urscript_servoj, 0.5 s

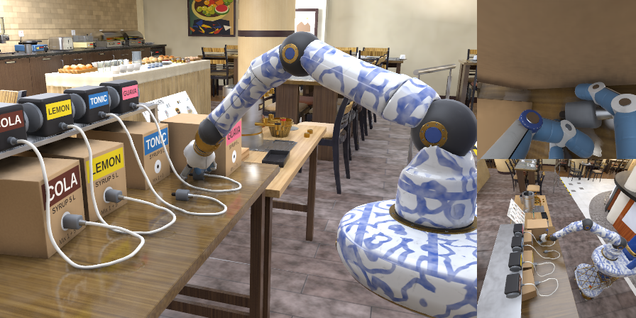R joints 20 63 5 73 -101 25 -74, 739 -310 832, 54 -56 -63, -56 31 -77, 48, tips 0 29 102, 29 17 147, -30 17 146. Torso joints 512. Base. Camera 102 902 1252, 36 -89 -28, -93 -37 0
servoj([0.3542, 1.0945, 0.0870, 1.2739, -1.7557, 0.4316, -1.2975])
rq_move(168)
set_thumb([0.000, 0.029, 0.102])
set_index([0.029, 0.017, 0.147])
set_middle([-0.030, 0.017, 0.146])
set_torso([0.512])
set_base([0.000, 0.000, 0.0000])

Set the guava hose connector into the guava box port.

servoj([0.4187, 1.0390, 0.1296, 1.3737, -2.0123, 0.2944, -1.1945])
rq_move(169)
set_middle([-0.029, 0.016, 0.147])
set_base([0.000, 0.000, 0.0001])
